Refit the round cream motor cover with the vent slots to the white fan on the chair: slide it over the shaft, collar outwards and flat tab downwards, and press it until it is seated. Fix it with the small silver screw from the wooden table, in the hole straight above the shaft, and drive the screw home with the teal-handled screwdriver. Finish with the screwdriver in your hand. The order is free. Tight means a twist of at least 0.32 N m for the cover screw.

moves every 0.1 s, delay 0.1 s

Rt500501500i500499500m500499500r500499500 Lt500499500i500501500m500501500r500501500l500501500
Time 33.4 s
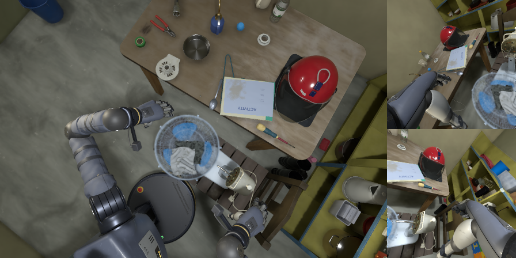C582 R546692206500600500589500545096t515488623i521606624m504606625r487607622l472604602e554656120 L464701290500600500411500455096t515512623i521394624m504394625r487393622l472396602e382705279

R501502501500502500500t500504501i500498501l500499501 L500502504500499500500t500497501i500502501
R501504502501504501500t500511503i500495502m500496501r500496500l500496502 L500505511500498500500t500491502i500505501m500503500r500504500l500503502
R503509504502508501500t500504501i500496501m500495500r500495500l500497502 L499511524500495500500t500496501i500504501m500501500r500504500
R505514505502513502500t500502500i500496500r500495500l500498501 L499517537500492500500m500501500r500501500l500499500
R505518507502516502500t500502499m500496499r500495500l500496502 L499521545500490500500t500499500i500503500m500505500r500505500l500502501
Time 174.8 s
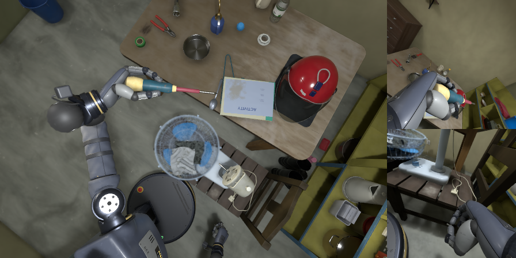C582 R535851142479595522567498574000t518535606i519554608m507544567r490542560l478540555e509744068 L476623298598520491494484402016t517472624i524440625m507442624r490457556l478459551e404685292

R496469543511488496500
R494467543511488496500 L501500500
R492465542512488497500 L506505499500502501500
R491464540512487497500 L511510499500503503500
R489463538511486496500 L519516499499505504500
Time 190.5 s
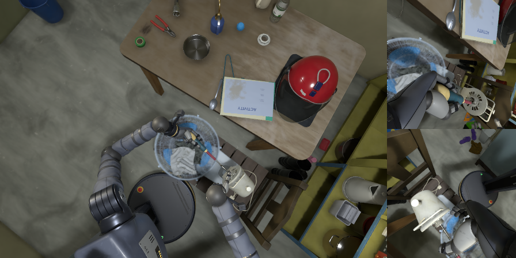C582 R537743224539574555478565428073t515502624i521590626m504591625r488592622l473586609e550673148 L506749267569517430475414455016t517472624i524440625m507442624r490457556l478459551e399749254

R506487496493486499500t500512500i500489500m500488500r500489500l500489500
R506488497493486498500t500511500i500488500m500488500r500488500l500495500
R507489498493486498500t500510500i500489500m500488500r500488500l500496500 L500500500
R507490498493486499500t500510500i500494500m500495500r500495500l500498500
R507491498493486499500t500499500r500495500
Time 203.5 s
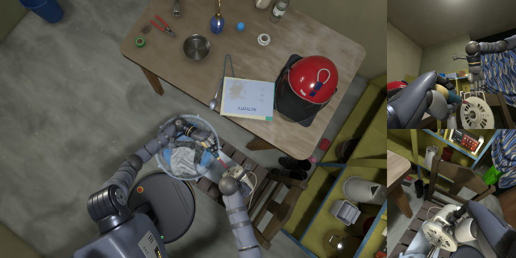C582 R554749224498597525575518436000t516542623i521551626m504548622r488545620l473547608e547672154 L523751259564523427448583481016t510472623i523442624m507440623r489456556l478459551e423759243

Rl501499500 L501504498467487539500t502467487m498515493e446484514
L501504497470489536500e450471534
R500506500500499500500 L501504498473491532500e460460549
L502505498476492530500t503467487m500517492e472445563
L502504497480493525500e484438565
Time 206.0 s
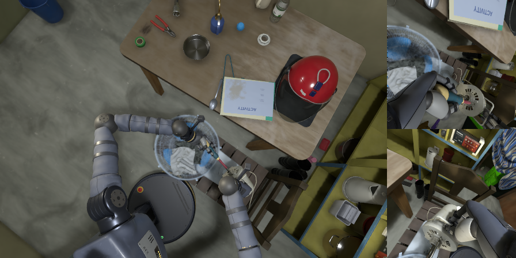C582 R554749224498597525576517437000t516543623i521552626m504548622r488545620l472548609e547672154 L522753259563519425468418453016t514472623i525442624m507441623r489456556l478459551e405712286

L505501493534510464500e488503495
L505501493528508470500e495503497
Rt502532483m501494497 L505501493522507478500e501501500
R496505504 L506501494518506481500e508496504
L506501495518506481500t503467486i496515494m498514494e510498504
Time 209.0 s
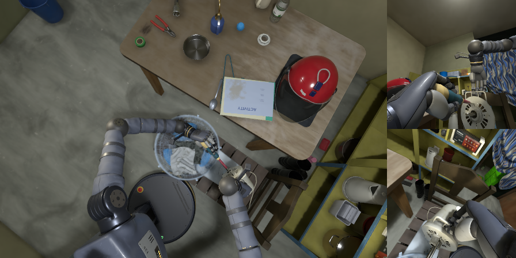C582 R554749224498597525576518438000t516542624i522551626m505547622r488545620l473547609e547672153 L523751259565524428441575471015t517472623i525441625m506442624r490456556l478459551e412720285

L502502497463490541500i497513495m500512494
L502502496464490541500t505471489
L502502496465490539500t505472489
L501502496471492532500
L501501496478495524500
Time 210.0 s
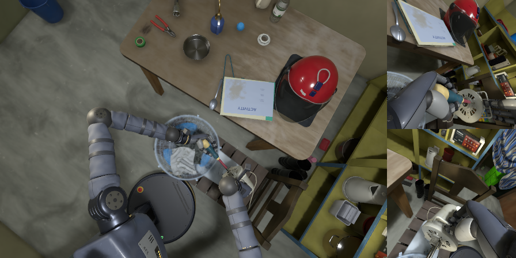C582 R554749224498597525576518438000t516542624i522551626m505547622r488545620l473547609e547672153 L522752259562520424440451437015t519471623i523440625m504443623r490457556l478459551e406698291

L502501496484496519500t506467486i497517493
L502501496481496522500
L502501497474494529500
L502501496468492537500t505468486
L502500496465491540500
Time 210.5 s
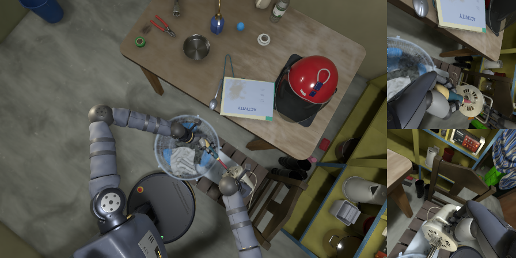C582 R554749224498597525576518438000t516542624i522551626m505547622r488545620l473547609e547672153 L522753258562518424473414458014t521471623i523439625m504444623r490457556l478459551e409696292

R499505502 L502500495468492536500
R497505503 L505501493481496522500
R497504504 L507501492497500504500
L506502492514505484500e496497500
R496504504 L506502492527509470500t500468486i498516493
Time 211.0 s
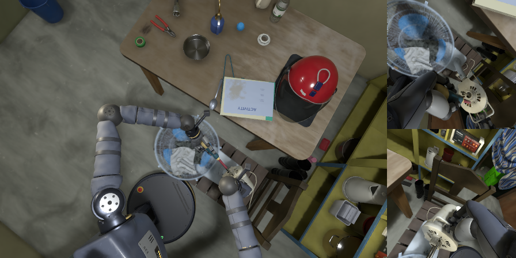C582 R554749224498597525576517437000t516542623i522551626m505547622r488546620l473548609e547672154 L522752258563516424508401486014t520471623i523440625m504444623r490457556l478459551e417698293

L506501493533510464500
R496505505 L506501493532510465500
L506501492527509470500t499467485i497517493
L507501493524508474500t499466485m501511494
L507501493522507476500
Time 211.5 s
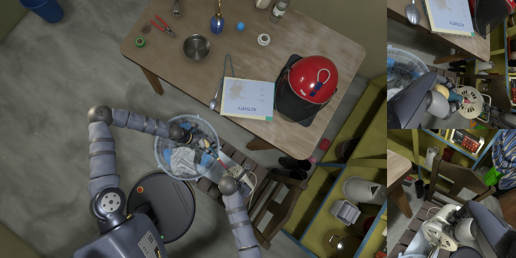C582 R554749224498597525576517437000t516543623i522551626m505547622r488546620l473548609e547672154 L523752258562519424451433443014t521471623i523440624m504444622r490457556l478459551e408697292

L507501493520507478500t499465484i497518493m501512494
Rt505537477i496474487l500499499 L507501494518507480500
L507500494517506480500
R496505505 L507500494519506479500
L507500494524507473500e496539484
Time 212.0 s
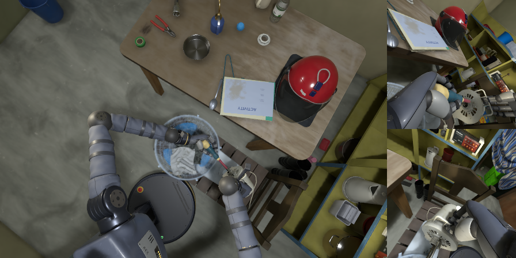C582 R554749224498597525576517437000t517544623i522553626m505548622r488546620l473549609e547672154 L523752258562522424428478434013t522470623i522439625m503445622r490457556l478459551e403706288

L507500494530509465500e502541483
Rt504535478 L506500493533510462500e509540483
L505500493533510461500t498467485m502511494e516536485
L505500492533510460500
L505500492534511460500
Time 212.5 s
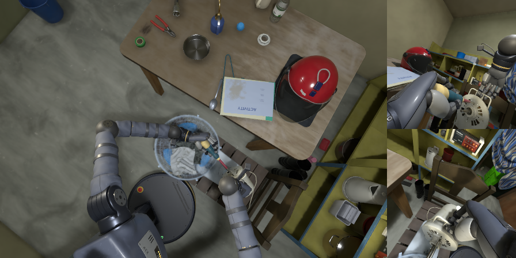C582 R554749224498597525576517437000t517544623i522553626m505548622r488546620l473549609e547672154 L523752259565524428433563461014t523471623i522439625m505444623r490457556l478459551e406725281

L504499491533511460500
Rt504535479i496472486l502498499 L504499490533512461500t496468486i499518493m500511494
L504500490533512461500
L504501490533512461500
L504502490533513461500t496469487i496515494m500510495
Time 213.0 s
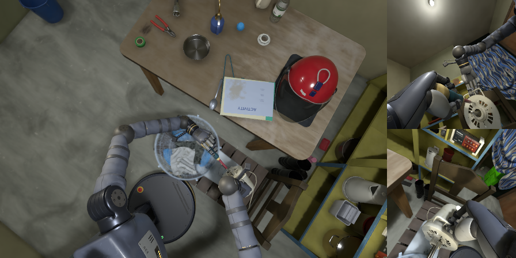C582 R554749224498597525576517437000t517544623i522553626m505548622r488546620l473550609e547672154 L523751258569522431490597522014t524471623i525440625m506444623r490457556l478459551e423734277

L504502491531512464500t496470488
L504502491520509477500m499509495
L504502491508506490500t495471488
hold
Lt495470488
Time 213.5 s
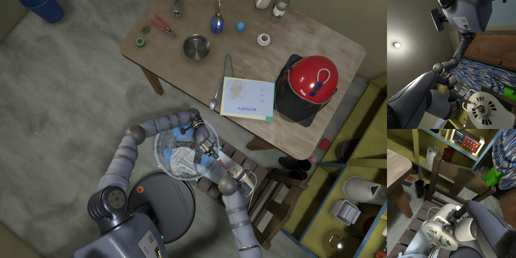C582 R554749224498597525576517437000t517544623i522553626m505548622r488546620l473550609e547672154 L523751258569519430526583549013t524471623i522440625m505446622r490457556l478459551e432734277

L504501493499501501500t496468486i498517493m501509495
R498505503 L501501493495498505500
R499505501 L498501494489496511500
L498501495478494522500
L501501496468492533500
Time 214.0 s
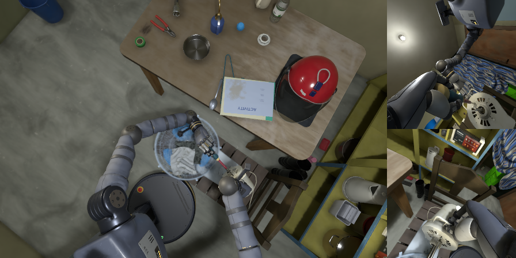C582 R554749224498597525576518438000t517544623i522552626m505548622r488546620l473550609e547672154 L522751257571520432512591540014t524471623i522440625m505445623r490457556l478459551e428734277

L502501497463491538500
L502501498462491539500
L502502498462491540500m500512493
L502502497462490540500
L502502497462490540500t502467486i498516494m499514493
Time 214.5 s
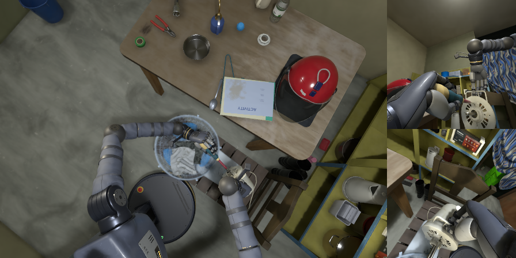C582 R554749224498597525576518438000t517544623i522552626m505548622r488546620l473550609e547672154 L522751258568524431447581476015t520471623i523440625m506443623r490457556l478459551e409730278

L501501497461490539500
L502501497461490539500
L502502497462490540500
L501502497463490540500t503467486i498517493
L501502496463490540500
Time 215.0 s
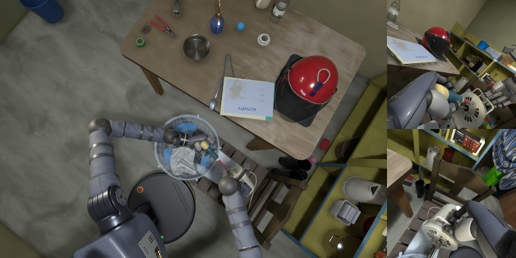C582 R554749224498597525576518438000t517544623i522552626m505548622r488546620l473550609e547672154 L522752257564523427427488432014t520471623i523440625m504444623r490457556l478459551e399714284

L502502497462490540500
Rt503535479r501497499l501499500 L501502497462490540500t504469487m502512494
L501501496462490541500
L501501496463490541500
L502499496463490540500t501470488i497516494m499512493
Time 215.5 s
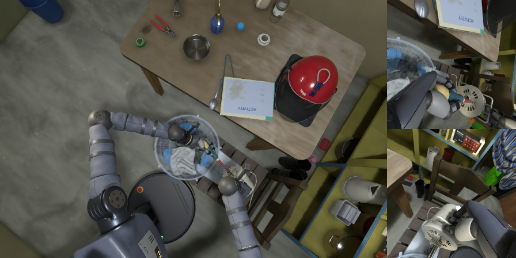C582 R554749224498597525576518438000t517544623i522552626m505548622r489546620l474550609e547672154 L521753257563519425472415455014t523471623i524440625m507444623r490457556l478459551e405705289

L503499496465490537500
R498505503 L505500495477494524500t501471488i497515494
R497504504 L507501493493499507500
L506502493512504487500
L506502493526508472500t497470488m500510495
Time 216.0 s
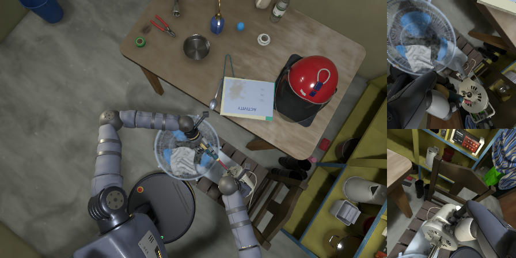C582 R554749224498597524576517437000t516544623i522553626m505548622r489546620l474551609e547672154 L522752257564517425506402483014t522471623i523440625m505444623r490457556l478459551e412708290

L506501493532510466500t498467486i498516493m500511494
L506501494534510464500
L507501494534510463500
L507500494535510463500t497466485i497517493
Rt503534480i496471485l500497499 L506499494535510462500
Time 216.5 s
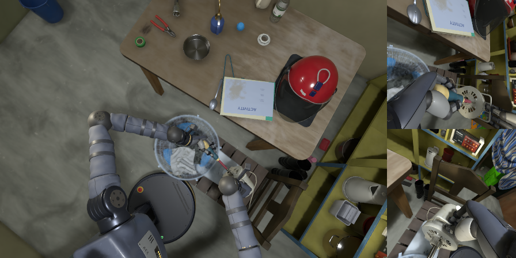C582 R554749224498597525576517437000t516544623i522553626m505548622r489546620l474551609e547672154 L522753257563521425450437440014t523471623i524440624m506444622r490457556l478459551e404706289

L506499493535511462500
L506499494535511462500t497466485i497518493m500512494
L506499494534510462500
L505499493534510461500
L505498492534511461500
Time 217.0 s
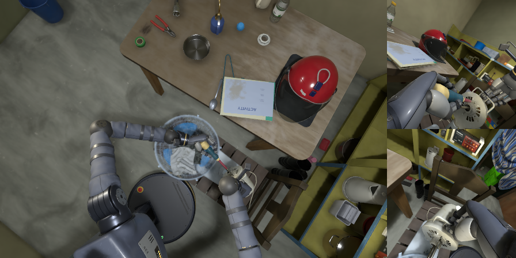C582 R554749224498597525576517437000t516544623i522552626m505548622r489546620l473550609e547672154 L523752257565525428424522439014t524471623i524439625m506444623r490457556l478459551e399719281

L505498491534511461500
Rr500496498l502497499 L504499491534512461500
L504499491534512461500
L504500490533512461500t496467486i497517493
L503500490534513462500
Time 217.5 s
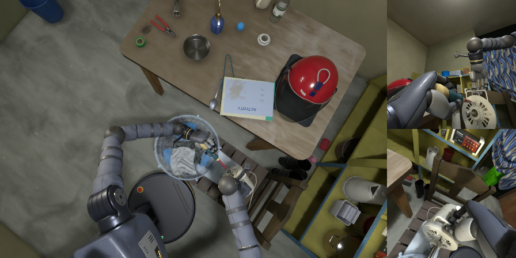C582 R554749224498597525576517437000t516544623i522552626m505548622r488546620l473550609e547672154 L523751258570525433457590489014t524471623i524440625m506444623r490457556l478459551e409733276

L503501490534513462500
L503501490534513462500t496468487i497516494m499511495
L504502490532513465500
L504502491521509477500
Lt496469487m500510495
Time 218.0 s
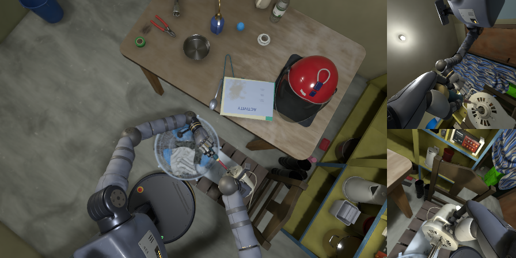C582 R554749224498597525576517437000t516544623i522552626m505548622r488546620l473550610e547672154 L522751257572520433520586547013t524471623i523440625m505445623r490457556l478459551e427736275

Lt496470488i498515494m500509495
hold
Rt502533480r501496498l501497499 L505501493499502500500
R498505502 L504500495495501505500
R499505501 L502499497489499512500
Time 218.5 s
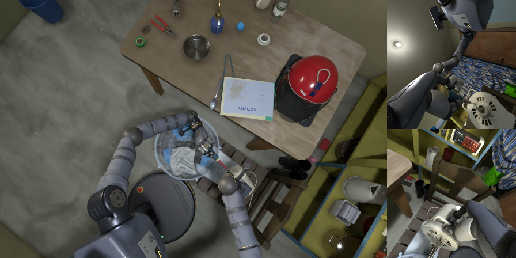C582 R554749224498597525576517437000t516544623i522552626m505548622r488545620l473550610e547672154 L522751257572519433522585548013t523471623i524441624m505445622r490457556l478459551e429736275

L501500497478496523500
L502500498469493533500t496471489i497514495m501508496
L502501498464491538500
L502502498462490539500
L502502498462490539500t501471489i497513495m500511495
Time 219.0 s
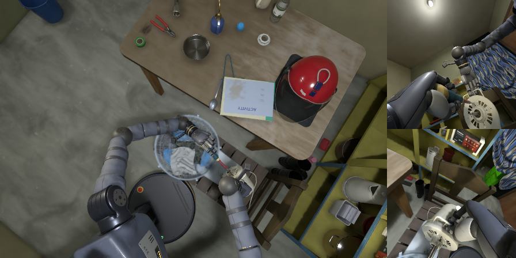C582 R554749224498597525576518438000t516543623i522552626m505547622r488545620l474550609e547672154 L522751257569524432464593496015t519472623i524441625m506443623r490456556l478459551e412734275

L502502498462490539500t502472489m500511494
L502503498462490540500
L502503498462490540500t503473490
L501502497462490540500t503471489i497514494m499512494
L501502496463490540500t503470488i497515494m499513494
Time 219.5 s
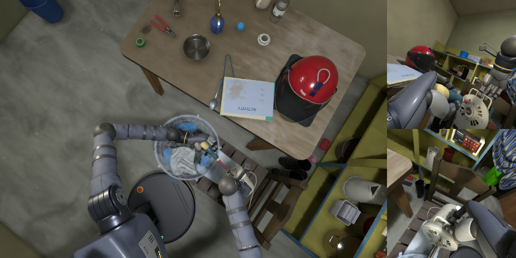C582 R554749224498597525576518438000t516543623i522552626m505547622r488545620l474550609e547672154 L522752258565524428425535444015t520471623i524440625m506442623r490457556l478459551e401725279

L501502496465490538500t503469487m500513493
L501502496467491536500t503469486i497517493
Rt503534481l500497499 L501503497468491534500t504468486m500514493e515466518
L501502497469491533500m499515492
L500501496469492534500
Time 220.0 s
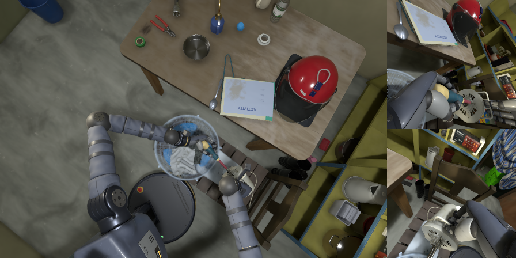C582 R554749224498597525576518438000t516543623i522552626m505547622r488545620l473549609e547672154 L522752257564521426446443438015t520471623i523440625m506443623r490457556l478459551e403705289

R499505502 L500501496467491536500
L500500496464490538500
L501500496462490540500t502468487
L502499496467492535500
R498504503 L505500494481496521500
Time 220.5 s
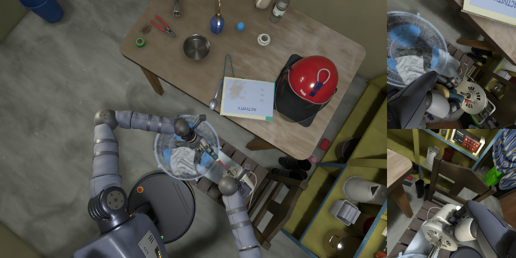C582 R554749224498597525576518438000t516543623i522552626m505547622r488545620l473549609e547672154 L521752256564517425508401485015t522471623i523440625m507443623r490457556l478459551e413707290

R497504504 L507501493497500503500t503469487i498516494
L506502493515505484500
R496504504 L506502494527509471500t497469487m498511495e484494499
L507501494533510465500e483492499
L507501494534510464500
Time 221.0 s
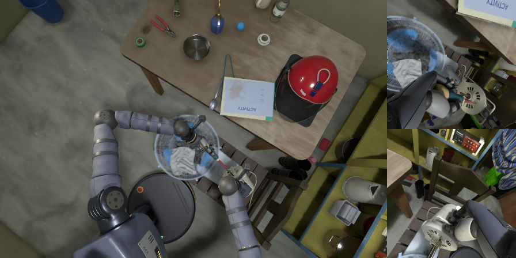C582 R554749224498597525576517437000t516544623i522552626m505547622r488545620l473549609e547672154 L522752257563519425485408464015t522471623i525440625m506443623r490457556l478459551e410706290

L506501493533510465500t497470488i496514494
L506501494531510467500
L506500493530510468500
L507499493531510467500
Rt502533481r501496498l502497499 L506499493532510466500t497469487i498516494m500511495
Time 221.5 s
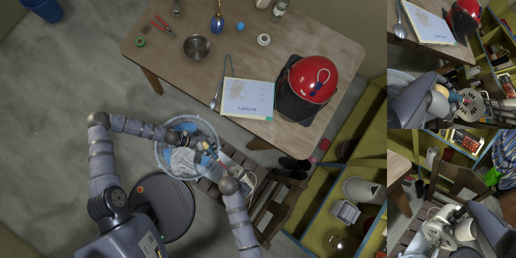C582 R554749224498597525576517437000t516544623i522552626m505547622r488545620l473549609e547672154 L522753257563523426435465433014t523471623i523439625m505444623r490457556l478459551e402707288

L506499494533510464500t497468486i498517493m500512494
L506499493534511462500t497467485i498518493
L505499492534511461500
L505499492534511461500t497467486i497517493
L504499491534511461500t497468486
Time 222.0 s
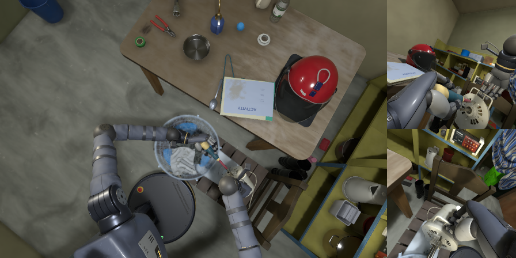C582 R554749224498597525576517437000t516544623i522552626m505547622r488545620l473549610e547672154 L523752257567526430431557456014t523471623i524440625m505444623r490457556l478459551e402729276

L504499491534512461500
L504499491534512461500
L504500490534512462500t497469487i497516494m500511495
R497504504 L504500490534512462500
L504501490534513462500
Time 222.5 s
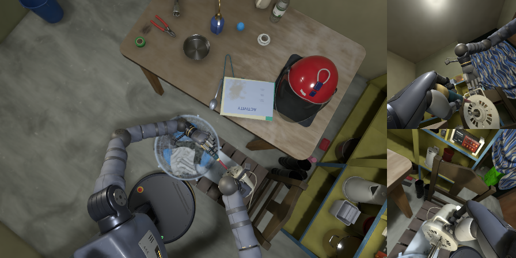C582 R554749224498597525576517437000t516544623i522552626m505547622r488545620l473549610e547672154 L523751257571523433484597517014t523471623i523440625m505444623r490457556l478459551e418738273

L504501491534513462500
L504502491526511472500t496470488i498515494m500509495
L504502492512507486500t496471488
L504502492t496471489
Lt496472489i498514495m501508496
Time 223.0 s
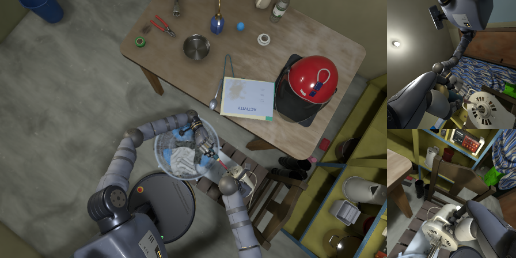C582 R554749224498597525576517437000t516544623i522552626m505547622r488545620l473549610e547672154 L522751257571520433523584550013t523471623i523441625m504445622r490457556l478459551e429738274

hold
R498504503 L504501494497502503500
R499504502 L503501496492501508500
L502502497482498518500
R499505502 L502502497472494530500
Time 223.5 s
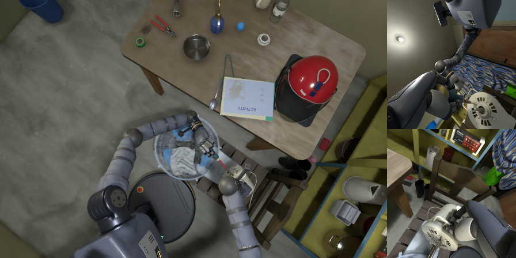C582 R554749224498597525576518438000t516544623i522552626m505547622r488545620l473549609e547672154 L523751257571521433515589543014t523471623i524441625m505445623r490457556l478459551e428738274

L502501497465492537500t496473490i497513495
L503501497463491539500t497474490i497512495
L503502498462491540500t499474490
L503502498462491540500t501473490
L503502497463490540500t502471489i498513495m500511495
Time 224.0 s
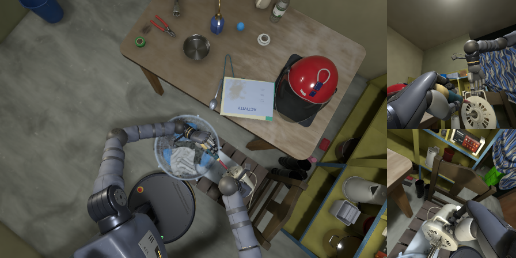C582 R554749224498597525576518438000t516544623i522552626m505547622r488544620l473549609e547672154 L523751257567524430450585481015t519472623i523441625m506443623r490456556l478459551e410736274

L502502497463490540500t502469487i498514494m500512494
Rt502532481 L501502496462490540500t502469487i498515494
L502503496462490540500m500513493
L501502496467492535500
R499504502 L501501495475494526500
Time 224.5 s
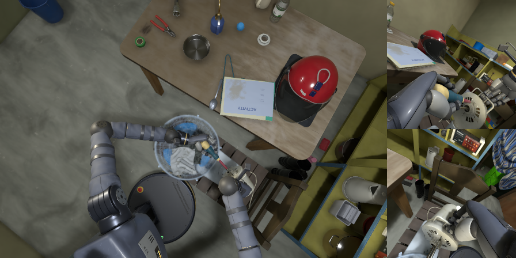C582 R554749224498597525576518438000t516544623i522552626m505547622r488544620l473549609e547672154 L523752258564525427424506435015t521471623i525441625m507442623r490456556l478459551e399721281

L502500495480496520500
L502500495482496519500
L502500495482496519500t503470488
L501500495482496518500e515472512
L501500496482496518500e513477509
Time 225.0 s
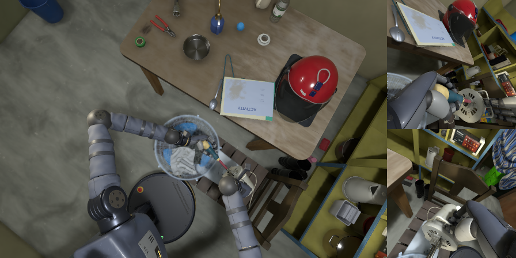C582 R554749224498597525576518438000t516543623i522552626m505547622r488544620l473549609e547672154 L523752257562523425439453435015t521471623i525440625m507442623r490456556l478459551e405701290

L501500496482496518500
L502500496482495519500
L502500496475493526500
L502500497468491534500
L502499496464491539500t502470488
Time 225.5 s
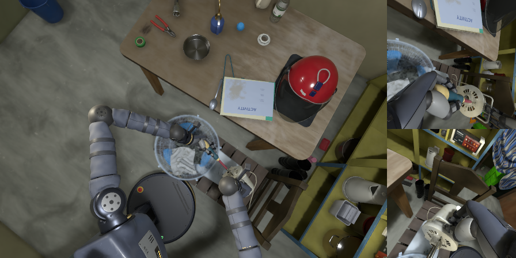C582 R554749224498597525576518438000t516543623i522552626m505547622r488544620l473549609e547672154 L522753257562520424470417454015t522471623i525440625m507443623r490457556l478459551e409697292

L502499496464491538500
R498504503 L504500494476494525500
R497504504 L507501492492498509500
L508501492510503489500t503471488i496514494e500499500
Rt502531482l501497498 L508501493524508473500t497470488m498510495e489497499
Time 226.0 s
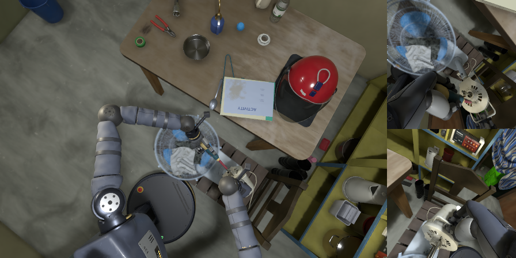C582 R554749224498597524576517437000t516544623i522552626m505547622r488544620l473549610e547672154 L522752256563517424512401488015t523472623i525441625m508443623r490457556l478459551e417699293

R496504505 L507501494532510465500e484497498
L507501494533510464500t496469487i497515494m498511495e486499498
L506500493529509468500t497467486i497516494m499512495
L506500492524508474500t497466485i497517493m499512494
L507500492521507477500
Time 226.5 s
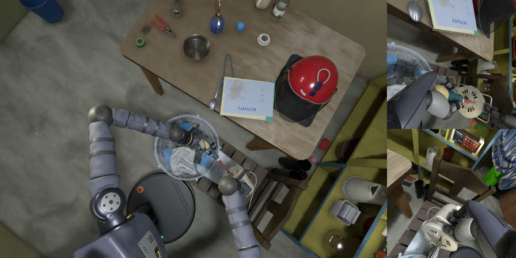C582 R554749224498597525576517437000t516544623i522552626m505547622r488544620l473549609e547672154 L522753257562521425455430444014t523471623i523440625m505444623r490457556l478459551e409697292

L507500493520507478500t497467486
L507500493519507479500
L507500493518507480500
Rt501531484 L506500493518506480500t497467485
L506500492522507475500
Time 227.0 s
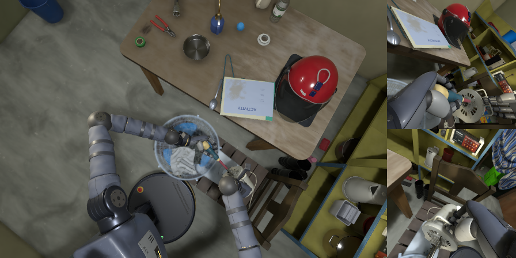C582 R554749224498597525576517437000t516544623i522552626m505547622r488544620l473549609e547672154 L523752257562523425430473434013t523470623i522440625m504445622r489457556l478459551e403707288

L506500492528509468500
R496504505 L506500492532510463500e502549473
L505500492534511461500e511543477
L505499492534511461500
L505499491534511461500
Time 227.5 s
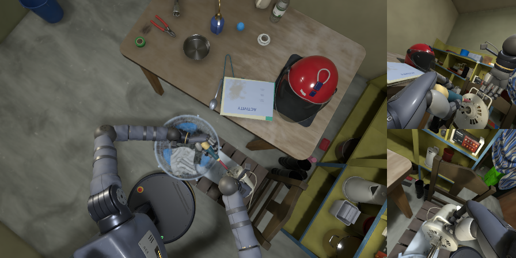C582 R554749224498597525576517437000t516544623i522552626m505547622r488544620l473549609e547672154 L523752257565526429428550452013t523470623i522440625m503445622r489457556l478459551e400728277

L505500491534511461500
L504500491533512461500
L504501491533512461500t497468486m502511495
L504501491534512461500
L504501490534512461500
